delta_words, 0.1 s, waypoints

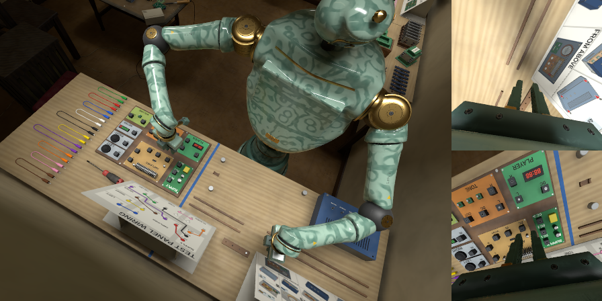R -140 901 443, 0 100 0, 82 0 -57, 18. L 255 917 75, 1 100 2, -24 2 -97, 19. Base. Camera 1034, 9 89 44, 100 -10 0

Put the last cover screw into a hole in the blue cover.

R right 0 ccw 1 L left 50 down 11 near 11 cw 10 B500500500
